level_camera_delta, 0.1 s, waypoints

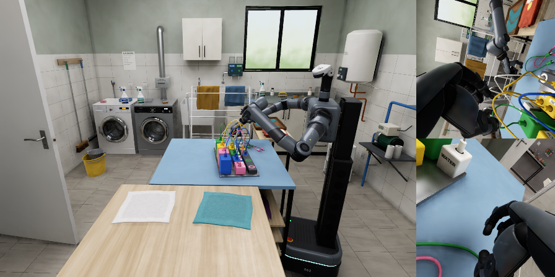R 231 688 1936, -1 100 0, -99 -1 -10, 14, tips 17 25 107, 26 67 109, 6 44 75, -13 40 67. L 238 416 1542, -54 75 38, -29 26 -92, 36, tips 17 -20 124, 26 -73 125, 6 -73 125, -15 -73 121. Base. Camera 736, 0 34 94, 100 0 0

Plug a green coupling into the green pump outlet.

R504533485501502501500t500500500i500499500m500500499r500500500 L500500500500500500501t500500500i500499500m500500500r500500500 B500500500
